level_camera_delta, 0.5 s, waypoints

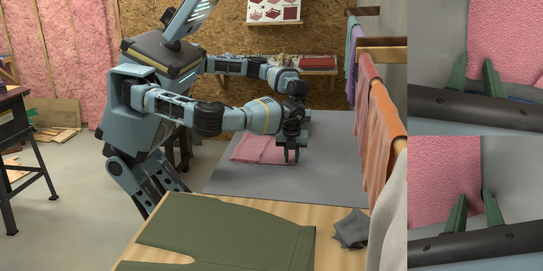R 288 655 1326, 7 97 22, 96 0 -28, 25. L 348 655 1526, -6 97 -22, -96 0 28, 24. Base. Camera 1512, -3 38 93, 100 7 0

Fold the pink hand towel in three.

R494504501499500500485 L495504502500500500486 B500500500
